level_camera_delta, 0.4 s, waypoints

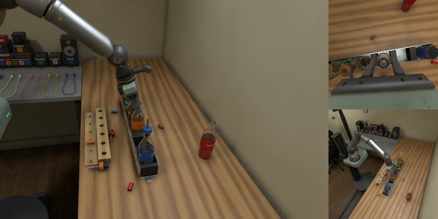R -65 494 796, 33 94 6, 19 0 -98, 46. Base. Camera 655, 5 53 85, 100 -9 0

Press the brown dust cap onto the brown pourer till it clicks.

R496471501501506503500 B500500500
